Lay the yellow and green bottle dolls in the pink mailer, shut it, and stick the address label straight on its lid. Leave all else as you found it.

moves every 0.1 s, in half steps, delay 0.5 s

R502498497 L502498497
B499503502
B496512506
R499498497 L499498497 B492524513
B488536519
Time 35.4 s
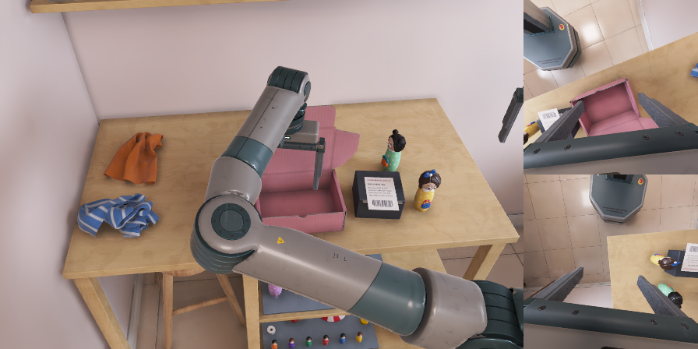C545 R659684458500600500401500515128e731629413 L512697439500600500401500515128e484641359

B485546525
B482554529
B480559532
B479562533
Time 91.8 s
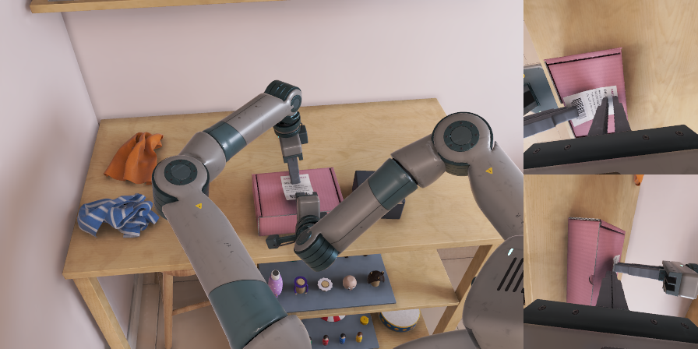C545 R522718448496542591496409542000e592643410 L520722467514599502490500600012e461655396

R501498498
hold
hold
R508492486 L501504498
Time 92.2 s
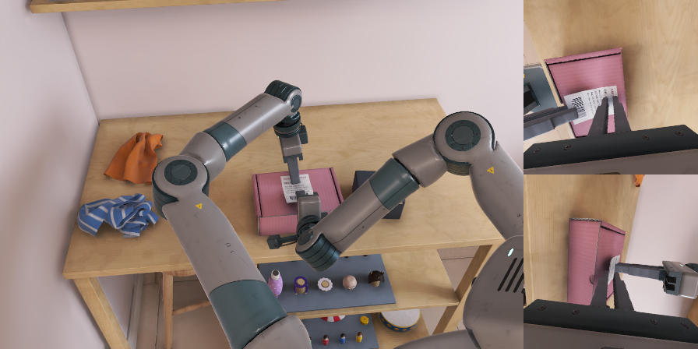C545 R522718448495543590496410542013e592643410 L520722467514599502490500600012e461655396

R516486472
R527480465 L501494494
R539478465e517474498 L503482488
R555476474 L505474464e485480486
R568472479 L508470442
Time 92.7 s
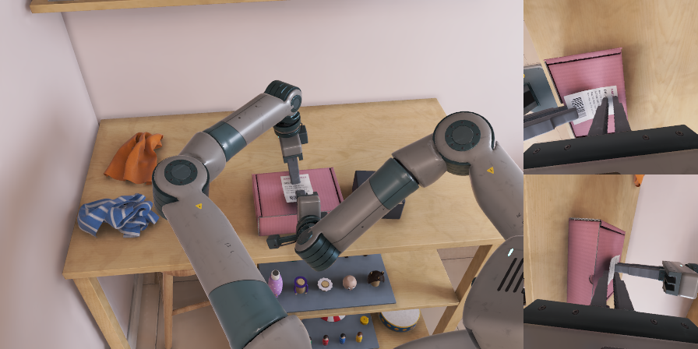C545 R522718448496543590496410542013e592643410 L520722467514599502490500600012e461655396

R578466485 L509484433
R578468490 L509502441
R559476495 L505522464
L504532481
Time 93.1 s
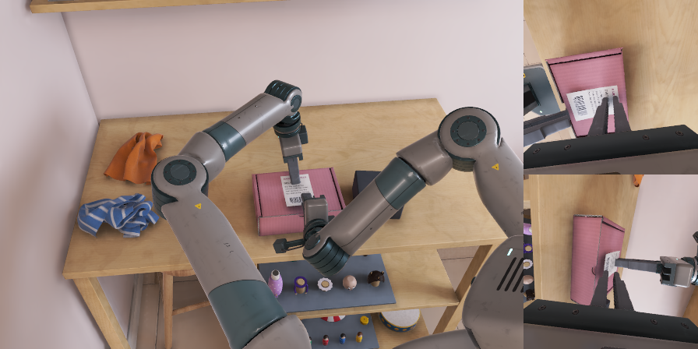C545 R526715443495543590496410542013e594640410 L520721466514599501490500600012e461654396

L501526494
L502512497
L503492495
L503482488
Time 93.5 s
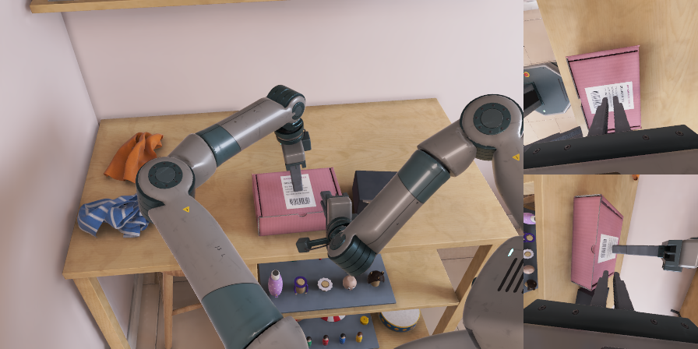C545 R538710440495542590496409542013e602634411 L521719456514599502490499600012e455651392

L505480468
L508484451e481488482
L507504453
L505520473
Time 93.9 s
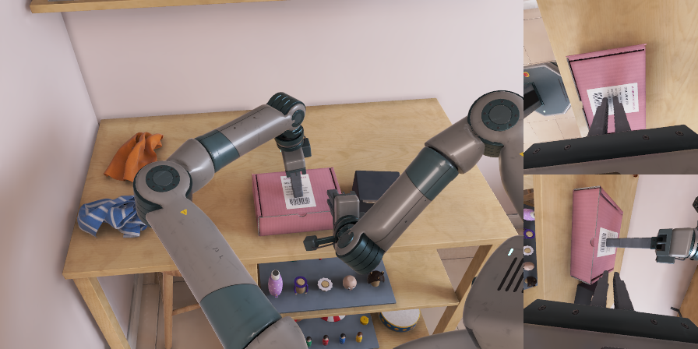C545 R540709440495543590496410542013e605632411 L521722455514599502490500600012e454653391

L503522490
L504512498
L504488498
L504472498
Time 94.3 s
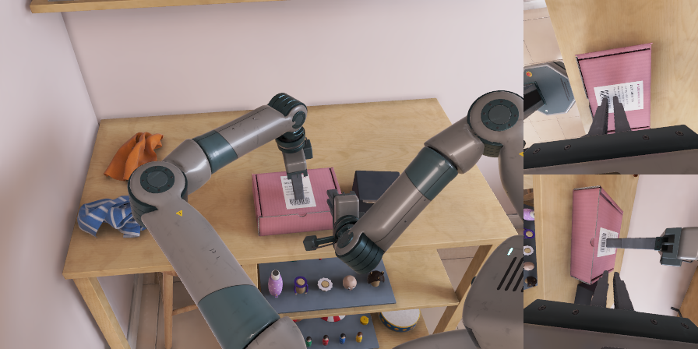C545 R540709440496543590496410542013e605632411 L522720450514599502490500600012e452652390

L503470499
L501476498
hold
hold
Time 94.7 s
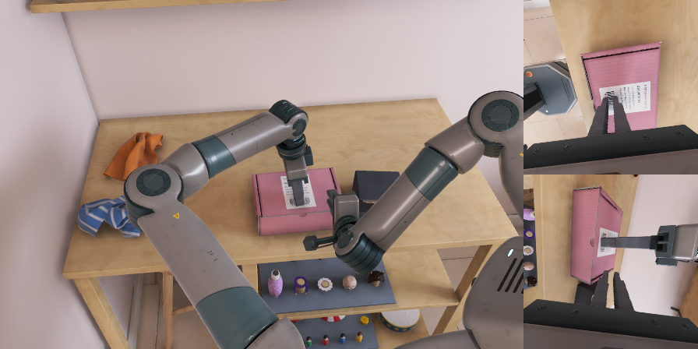C545 R540709440496543590496410542013e605632411 L522722448514599502490500600012e451653388

hold
hold
hold
hold
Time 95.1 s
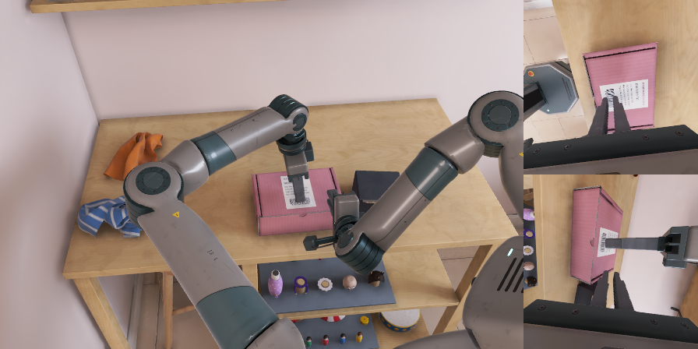C545 R540709440496543590496410542013e605632411 L522719448514599501490500600012e451651388

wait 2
R519488504500500500538 L475480499502500497538
R532478509 L449464500502500492500
R539474513 L426448500503500488500e450496455
R533476510 L419442499502500485500e449496452
R530480508 L418442501502500485500e455496455
R530480508 L418442501502500485500
R535476511 L417442500501500487500
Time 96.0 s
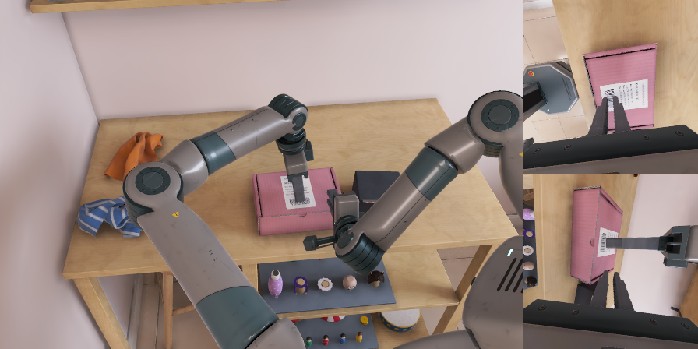C545 R540709440496543590496410542013e606632411 L522719448514599501490500600012e450651388

R540474514 L422444498501500487500
R532478509 L445460498
R520486505
L492492498
